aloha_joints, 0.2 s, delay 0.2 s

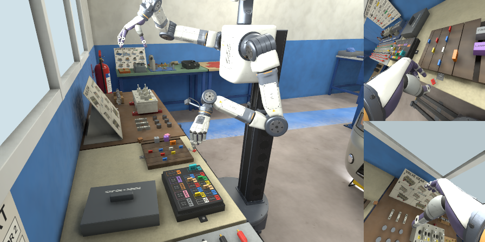R joints 100 24 -69 92 -115 99 -119, 595 -63 1261, 0 0 -100, 100 0 0, 96, tips 15 -12 123, 21 106 124, 4 106 125, -13 107 122, -28 104 102. L joints -17 13 -20 132 -30 -100 68, 342 238 841, -1 -1 -100, -61 -79 1, 13, tips 15 -27 125, 15 -67 126, 6 -43 74, -10 -40 66, -21 -39 60. Torso joints 763. Base. Camera 579 1133 1352, -17 -90 -39, -98 19 0
[-0.297, 0.225, -0.347, 2.302, -0.519, -1.744, 1.179, 0.14, 0.015, -0.027, 0.125, 0.015, -0.067, 0.126, 0.006, -0.043, 0.074, -0.010, -0.040, 0.066, -0.021, -0.039, 0.060, 1.738, 0.426, -1.210, 1.613, -2.002, 1.724, -2.068, 1.00, 0.015, -0.012, 0.123, 0.021, 0.106, 0.124, 0.004, 0.106, 0.125, -0.013, 0.107, 0.122, -0.028, 0.104, 0.102, 0.763, 0.000, 0.000, 0.000]

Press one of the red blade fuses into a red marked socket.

[-0.287, 0.220, -0.363, 2.277, -0.533, -1.734, 1.181, 0.13, 0.015, -0.028, 0.125, 0.015, -0.065, 0.126, 0.006, -0.043, 0.075, -0.010, -0.040, 0.067, -0.020, -0.039, 0.059, 1.738, 0.426, -1.210, 1.613, -2.002, 1.723, -2.069, 1.00, 0.015, -0.012, 0.123, 0.021, 0.106, 0.124, 0.004, 0.106, 0.125, -0.013, 0.107, 0.122, -0.028, 0.104, 0.102, 0.763, 0.000, 0.000, 0.000]
